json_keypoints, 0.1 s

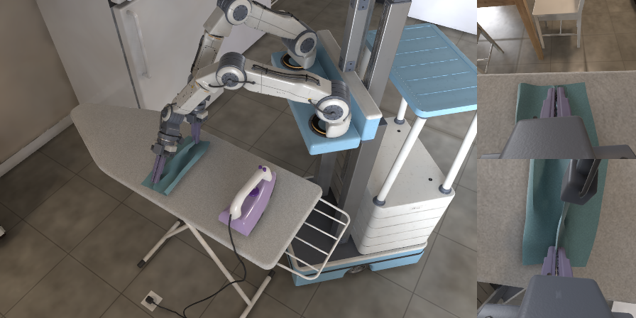R 722 -26 905, 14 17 -98, 76 -65 0, 2. L 889 145 909, 42 52 -74, 76 -65 -2, 2. Camera 731 1100 2035, -10 -66 -75, -98 19 -3
{"right": {"points": [705.3, -45.9, 1022.3, 713.9, -18.4, 905.3, 730.7, -32.9, 905.2]}, "left": {"points": [837.8, 81.8, 997.7, 897.0, 137.6, 908.8, 880.3, 151.7, 909.2]}}

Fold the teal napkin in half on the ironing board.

{"right": {"points": [697.7, -39.8, 1012.3, 706.3, -12.9, 895.1, 722.7, -27.0, 895.1]}, "left": {"points": [829.2, 89.3, 986.6, 887.5, 145.6, 897.6, 872.2, 158.5, 898.0]}}
